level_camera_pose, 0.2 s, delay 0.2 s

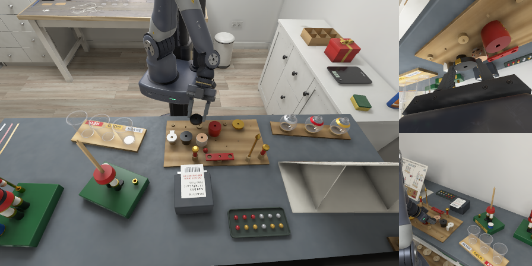R 8 582 528, -18 77 -61, 96 0 -29, 52. Base. Camera 667, 3 79 61, 100 -3 0
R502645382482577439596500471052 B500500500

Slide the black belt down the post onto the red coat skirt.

R489629368478577440594500465042
